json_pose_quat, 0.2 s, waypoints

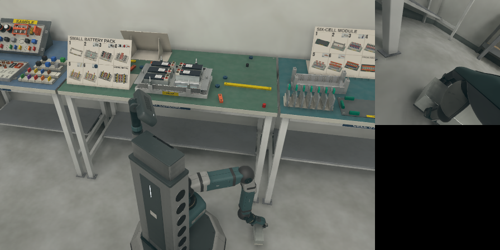R 482 -260 67, 18 14 -97, 62 -78 0, 49, tips 15 15 124, 21 78 125, 4 78 125. Base. Camera -757 -795 1947, 57 53 -63, 67 -74 -1
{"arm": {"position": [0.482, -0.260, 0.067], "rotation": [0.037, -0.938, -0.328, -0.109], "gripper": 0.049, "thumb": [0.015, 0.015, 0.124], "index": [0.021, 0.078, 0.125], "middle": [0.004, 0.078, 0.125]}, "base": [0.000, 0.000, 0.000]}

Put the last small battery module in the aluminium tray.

{"arm": {"position": [0.470, -0.270, 0.092], "rotation": [0.034, -0.939, -0.328, -0.097], "gripper": 0.033, "thumb": [0.017, 0.037, 0.120], "index": [0.021, 0.065, 0.123], "middle": [0.004, 0.070, 0.123]}}
